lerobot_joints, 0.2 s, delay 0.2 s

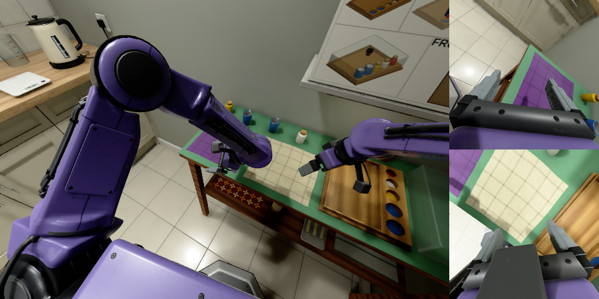R joints 155 10 14 113 -3 -33 -12, 511 -156 123, 24 20 -95, 60 -80 -1, 94. L joints 131 0 36 105 -45 -97 31, 473 189 80, 18 73 -66, 93 9 36, 94. Torso joints 671. Base. Head 19 50. Camera 123 25 583, 61 21 -77, 33 -95 0
{"right_j1.pos": 154.9, "right_j2.pos": 10.2, "right_j3.pos": 13.9, "right_j4.pos": 113.2, "right_j5.pos": -2.5, "right_j6.pos": -33.3, "right_j7.pos": -12.5, "right_grip.pos": 100, "left_j1.pos": 131.2, "left_j2.pos": 0.0, "left_j3.pos": 35.5, "left_j4.pos": 105.4, "left_j5.pos": -44.7, "left_j6.pos": -97.4, "left_j7.pos": 31.5, "left_grip.pos": 100, "t1.pos": 671.2, "forward.pos": 0.0, "left.pos": 0.0, "turn_left.pos": 0.0, "pan.pos": 19.0, "tilt.pos": 50.1}

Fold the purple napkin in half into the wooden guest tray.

{"right_j1.pos": 155.3, "right_j2.pos": 11.4, "right_j3.pos": 23.2, "right_j4.pos": 117.5, "right_j5.pos": -9.4, "right_j6.pos": -25.3, "right_j7.pos": -10.7, "right_grip.pos": 100, "left_j1.pos": 131.2, "left_j2.pos": 0.0, "left_j3.pos": 35.5, "left_j4.pos": 105.4, "left_j5.pos": -44.7, "left_j6.pos": -97.4, "left_j7.pos": 31.5, "left_grip.pos": 100, "t1.pos": 671.6, "forward.pos": 0.0, "left.pos": 0.0, "turn_left.pos": 0.0, "pan.pos": 18.9, "tilt.pos": 50.1}
